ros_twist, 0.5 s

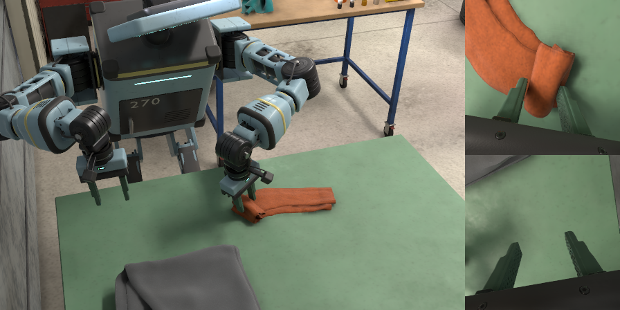R 573 -216 174, 2 11 -99, -15 -98 -11, 58. L 540 138 39, -11 20 -97, 49 -84 -23, 40. Base. Camera 1702 -267 1091, -77 24 -59, 30 95 0

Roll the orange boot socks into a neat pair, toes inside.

right_twist: {linear: {x: 0.000, y: 0.000, z: 0.000}, angular: {x: 0.00, y: 0.00, z: 0.00}}
right_gripper: {position: 0.058}
left_twist: {linear: {x: -0.008, y: 0.011, z: 0.058}, angular: {x: -0.12, y: -0.07, z: -0.09}}
left_gripper: {position: 0.040}
cmd_vel: {linear: {x: 0.000, y: 0.000}, angular: {z: 0.000}}
